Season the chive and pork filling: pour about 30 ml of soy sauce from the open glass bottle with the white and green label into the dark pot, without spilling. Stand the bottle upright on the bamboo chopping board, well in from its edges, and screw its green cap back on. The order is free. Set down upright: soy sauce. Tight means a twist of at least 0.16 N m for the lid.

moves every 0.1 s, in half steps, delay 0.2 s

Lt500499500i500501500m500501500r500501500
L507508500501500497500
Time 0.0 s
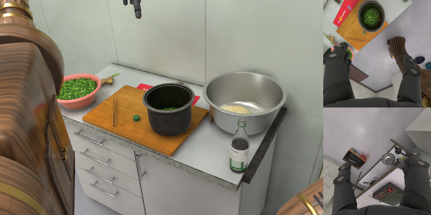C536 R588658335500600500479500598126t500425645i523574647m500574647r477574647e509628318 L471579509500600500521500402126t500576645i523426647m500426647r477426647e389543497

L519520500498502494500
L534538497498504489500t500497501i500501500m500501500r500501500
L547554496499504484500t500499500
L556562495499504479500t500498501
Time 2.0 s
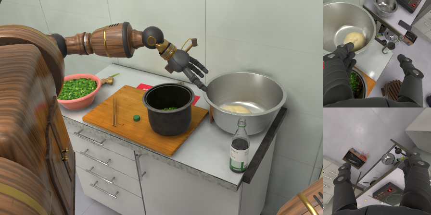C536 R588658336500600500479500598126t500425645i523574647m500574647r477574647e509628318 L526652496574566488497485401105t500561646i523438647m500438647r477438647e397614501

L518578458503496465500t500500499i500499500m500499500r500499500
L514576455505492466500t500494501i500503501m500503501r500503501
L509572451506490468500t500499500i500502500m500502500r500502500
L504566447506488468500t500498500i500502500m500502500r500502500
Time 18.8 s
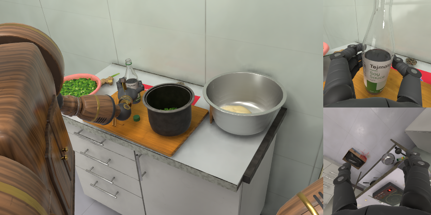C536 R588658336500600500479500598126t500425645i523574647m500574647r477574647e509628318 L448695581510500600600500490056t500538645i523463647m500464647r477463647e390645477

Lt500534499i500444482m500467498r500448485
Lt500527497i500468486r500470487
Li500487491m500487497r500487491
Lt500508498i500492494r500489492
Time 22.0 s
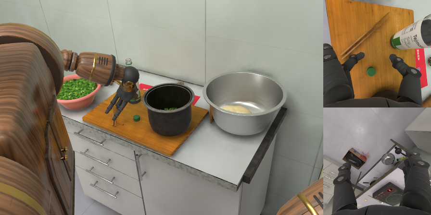C536 R588658335500600500479500598126t500425645i523574647m500574647r477574647e509628318 L443702551478588543562479575057t500538645i523400631m500463647r477398629e385609500

L517500489473484484500t500501500i500496497m500498500r500498499
L517500489475484483500
L519498485474486481500i500496496
L521498482474486481500i500497497
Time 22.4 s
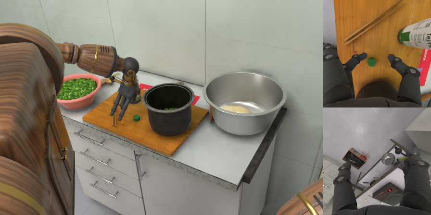C536 R588658335500600500479500598126t500425645i523574647m500574647r477574647e509628318 L447702548485596522550488586051t500536645i523400631m500467646r477397629e388606501

L523496480478488483500
L521496482481490486500i500497498
L515496486488494489500
L510498489493496493500
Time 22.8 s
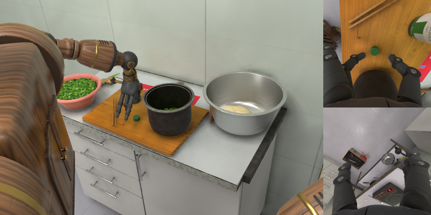C536 R588658335500600500479500598126t500425645i523574647m500574647r477574647e509628318 L452702544497600504540498591054t500537645i523400631m500465646r477398629e389604502

hold
hold
hold
hold
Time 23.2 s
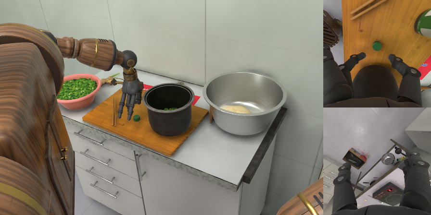C536 R588658335500600500479500598126t500425645i523574647m500574647r477574647e509628318 L454702542500600501539499592054t500537645i523398629m500465646r477398629e389603502

hold
L498502501
L498504501
hold
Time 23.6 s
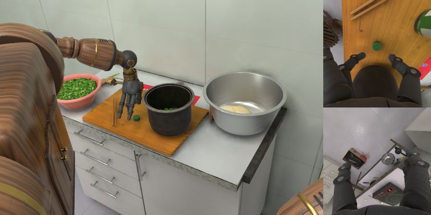C536 R588658335500600500479500598126t500425645i523574647m500574647r477574647e509628318 L453702542500600501539499592054t500537645i523398629m500465646r477398629e389604502

hold
L498516501t500498500m500501500
L497534502t500497500m500505500
L496548500t500490498i500504504m500515497r500502502
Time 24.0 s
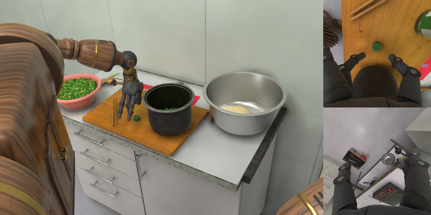C536 R588658335500600500479500598126t500425645i523574647m500574647r477574647e509628318 L453704542500600501539499592054t500537645i523398629m500465646r477398629e388607501

L496552500t500498500i500499500m500501500r500500499
L499546498500500500500t500494499i500501501m500507499r500501501
L501532497t500500501i500499499m500496502r500498498
L499516498i500499499m500498501
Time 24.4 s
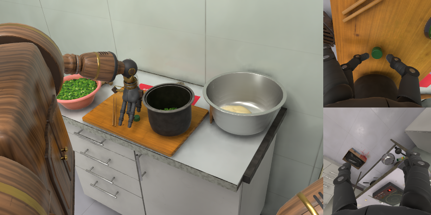C536 R588658336500600500479500598126t500425645i523574647m500574647r477574647e509628318 L453714543500600500539500592042t500532644i523398630m500472645r477400632e390621496

hold
hold
Lt500496500m500504500r500498498
Lt500495500
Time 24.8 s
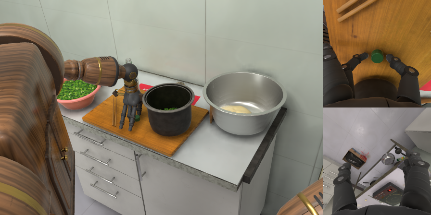C536 R588658335500600500479500598126t500425645i523574647m500574647r477574647e509628318 L452717542500600500539500592043t500531645i523399631m500471646r477399631e390623495

Lt500495500m500505500
Lt500495500m500505500
Lt500495500m500505500
Lt500495500m500505500
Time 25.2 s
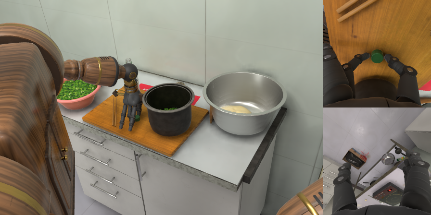C536 R588658335500600500479500598126t500425645i523574647m500574647r477574647e509628318 L453717542500600500539500592033t500526645i523399631m500476646r477400632e390623495

Lt500495500m500505500
Lt500496499m500507498r500498498
Lt500487495i500501501m500520492r500501500
Lt500479491i500504503m500532485r500503503
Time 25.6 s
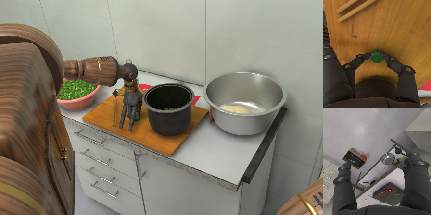C536 R588658335500600500479500598126t500425645i523574647m500574647r477574647e509628318 L452717542500600500539500592028t500523645i523399631m500478647r477400632e390623495

Lt500478490i500507506m500533483r500505504
Lt500478491i500507505m500534484r500505504
Li500506505m500534483r500505504
Li500507504r500505503
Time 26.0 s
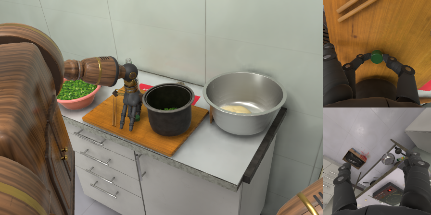C536 R588658335500600500479500598126t500425645i523574647m500574647r477574647e509628318 L452717542500600500539500592024t500521644i523406636m500480646r477406636e390623495

Li500507504
L500496500i500506503r500503502
L500480500i500507504r500505503
L498460504500498500500i500507504
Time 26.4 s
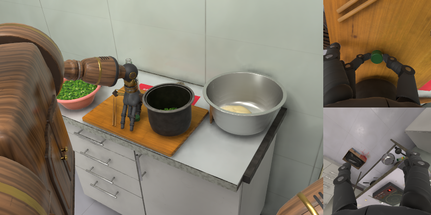C536 R588658335500600500479500598126t500425645i523574647m500574647r477574647e509628318 L453716542500600500539500592024t500521644i523414641m500480646r477411640e390623495

L497440514500492504500
L497424525503484508500
L501414535505476511500r500502501
L504410540504472514500
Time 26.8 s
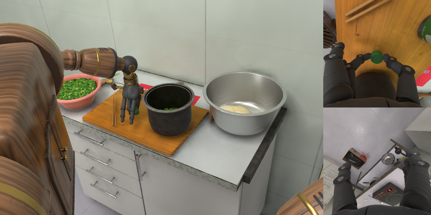C536 R588658335500600500479500598126t500425645i523574647m500574647r477574647e509628318 L452704546497600502533499595024t500521644i523420645m500480646r477415642e389611500

L508408542503470512500
L507408541504472510500r500502501
L510408538503472505500
L515408535501470502500
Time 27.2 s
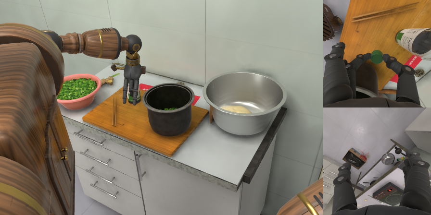C536 R588658335500600500479500598126t500425645i523574647m500574647r477574647e509628318 L454683555487599503511498599024t500521644i523421645m500480646r477417643e394602504

L515408535502470499500
L513410539503472493500
L501418549504470491500r500502501
L483432558502470489500
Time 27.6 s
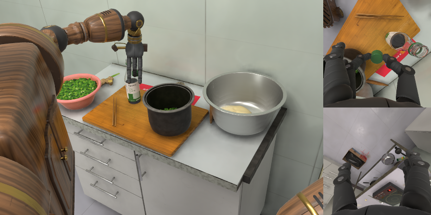C536 R588658335500600500479500598126t500425645i523574647m500574647r477574647e509628318 L457663563489599502488497599024t500521644i523421645m500480646r477418644e400600505

L468464561500472488500
L459492559500476488500
L466508543502484492500
L477510527501482494500
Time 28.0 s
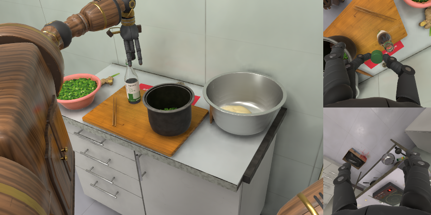C536 R588658335500600500479500598126t500425645i523574647m500574647r477574647e509628318 L451654576498600500467499594024t500521644i523421645m500480646r477420644e404598506

L489506512501452497500
L497500502502420499500
L500498500501406502500
L500498500501402502500
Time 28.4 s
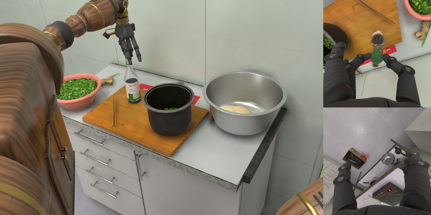C536 R588658335500600500479500598126t500425645i523574647m500574647r477574647e509628318 L448655580500600500435500576024t500521644i523421645m500480646r477420645e404598506

L500500500500402500500
L500500500500402500500
L499500498502402499500
L499500498502402499500
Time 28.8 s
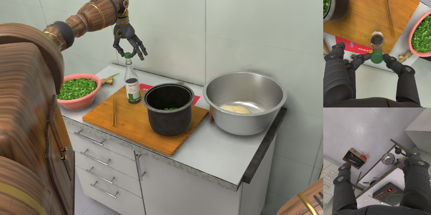C536 R588658335500600500479500598126t500425645i523574647m500574647r477574647e509628318 L448655580499600500401499510024t500521644i523421645m500480646r477420645e405599506

L499498498500400500500
L500498500499400498500
L500500500499402498500
L500500500500402500500
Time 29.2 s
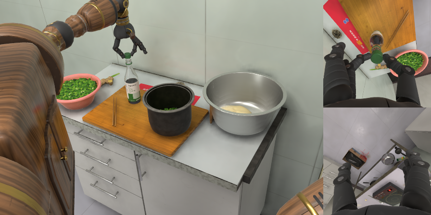C536 R588658335500600500479500598126t500425645i523574647m500574647r477574647e509628318 L448655580500600500421500438024t500521644i523421645m500480646r477420645e405599506

L500500500500402500500
L500498500502402499500
L499498498502402499500
L499498498500402500500
